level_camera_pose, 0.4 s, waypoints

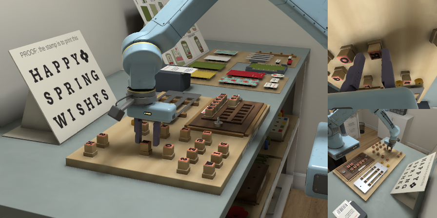R -45 408 1039, -1 100 1, -94 -1 35, 32. Camera 1287, 1 31 95, 100 -2 0
R489602510499600501406499535032

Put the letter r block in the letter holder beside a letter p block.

R490605510499600500406499535028
